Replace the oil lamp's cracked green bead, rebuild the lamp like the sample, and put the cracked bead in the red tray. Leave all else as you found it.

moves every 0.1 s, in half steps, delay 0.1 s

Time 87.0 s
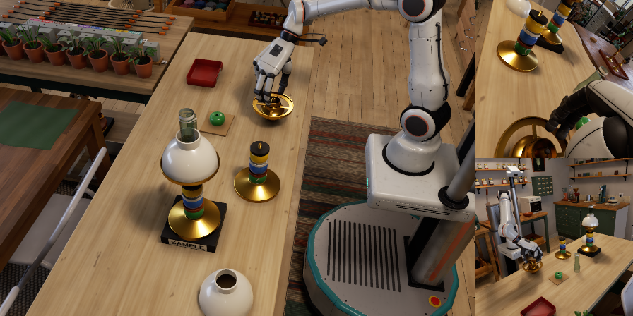C545 R534730566500600500430500428058t522526677i534606678m509605678r487558587l468556579e625628528

R489430437500504498500r499500503l501500502
R484452411500506498500l501500502
R482468395500506500500r500500503l501500502
R482478394498506500500r500500503l501500502
R482482394498506500500
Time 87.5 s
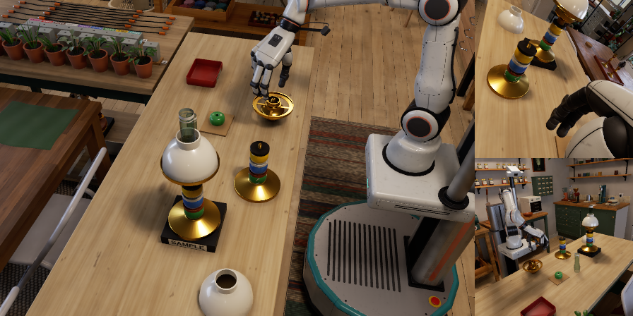C545 R530715544501600501427501431068t521522677i534611678m509611678r486558592l469557583e635624516

R480482394498506502500r500500502l500499501
R480480394498506502500l500499501
R482482394498506502500
R482480394498506502500
R482482394498506502500
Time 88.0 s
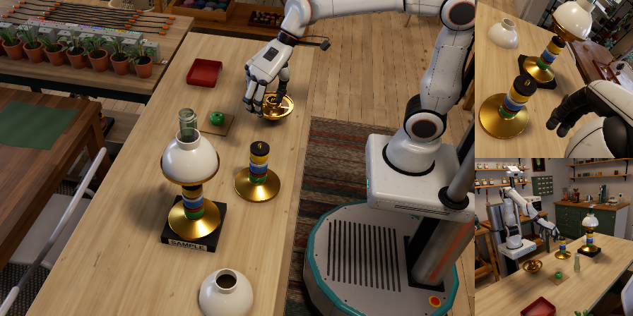C545 R525709515501600501423501436068t521522677i534611678m509611678r486557594l469556584e643623510

R480482396498506502500
R480484396498506502500
R480488398498506502500
R485502415498504502500
R492526453
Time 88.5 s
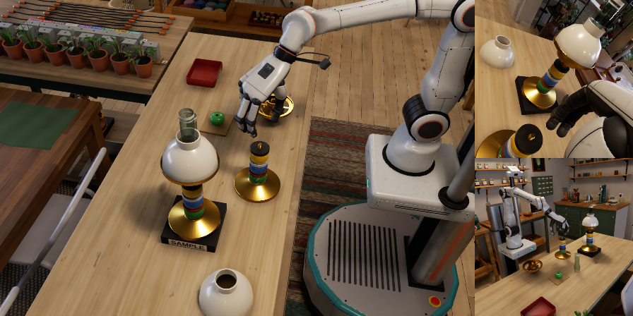C545 R519705486501600501420501440068t521522677i534611678m509611678r486557594l469556585e644623509

R498538486
R502526500
hold
hold
R500502502
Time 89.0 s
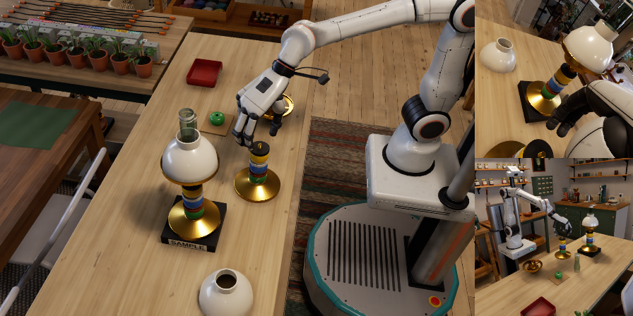C545 R519710482500600500420500440068t521522677i534611678m509611678r486557594l469556585e643623509

hold
hold
R500502502
hold
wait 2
R500518502t500501500i500499500
